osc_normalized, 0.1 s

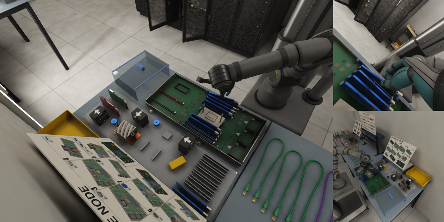R 292 -156 66, 0 4 -100, -100 2 0, 8, tips 12 29 105, 18 50 106, 3 50 105. Base. Camera 824 6 684, -42 -40 -81, -63 78 -5

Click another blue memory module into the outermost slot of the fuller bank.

[0.000, 0.000, 0.000, 0.000, 0.000, 0.000, 0.79, 0.000, 0.000, 0.000, 0.000, 0.000, 0.000, 0.000, 0.000, 0.000, 0.000, 0.000, 0.000]
